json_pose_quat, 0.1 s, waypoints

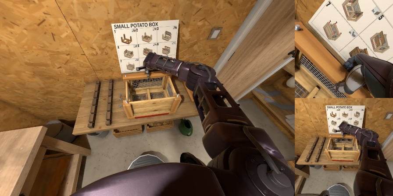R 671 -128 215, -1 -7 -100, 100 -1 -1, 38, tips 13 12 104, 17 63 105, 3 63 105, -10 63 102, -23 59 92. Base. Head -11 54. Camera 123 -17 701, 57 -11 -81, -20 -98 0
{"arm": {"position": [0.671, -0.128, 0.215], "rotation": [0.020, 0.710, 0.704, -0.027], "gripper": 0.038, "thumb": [0.013, 0.012, 0.104], "index": [0.017, 0.063, 0.105], "middle": [0.003, 0.063, 0.105], "ring": [-0.010, 0.063, 0.102], "little": [-0.023, 0.059, 0.092]}, "base": [0.000, 0.000, 0.000], "head": [-0.199, 0.950]}

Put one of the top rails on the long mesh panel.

{"arm": {"position": [0.672, -0.128, 0.216], "rotation": [0.018, 0.709, 0.705, -0.027], "gripper": 0.024, "thumb": [0.012, 0.015, 0.104], "index": [0.017, 0.062, 0.105]}, "base": [0.000, 0.001, 0.000]}
